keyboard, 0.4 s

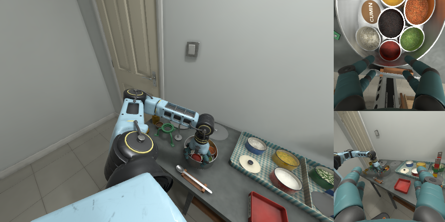R 362 253 -146, -6 15 99, 97 26 2, 112, tips 19 -66 131, 19 66 131, -19 66 131, -19 -66 131. L 144 522 312, -3 100 -4, 86 1 -50, 62, tips 19 39 131, 19 -39 131, -19 -39 131, -19 39 131. Base. Head 66 36. Camera 1401, 0 59 81, 100 0 0

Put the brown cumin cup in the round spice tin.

L> a57 r20 w55 k1 q13 z5
